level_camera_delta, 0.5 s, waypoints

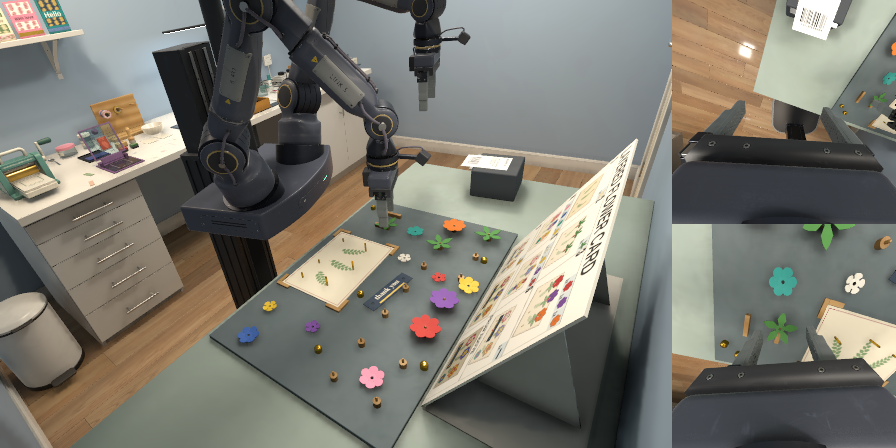R 59 466 763, 0 100 0, -28 0 -96, 62. L 211 294 1046, 0 100 0, -36 0 -93, 110. Base. Camera 522, -7 53 84, 99 13 0

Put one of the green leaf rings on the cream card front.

R499522504500499500500 L500500500500500500500 B500500500
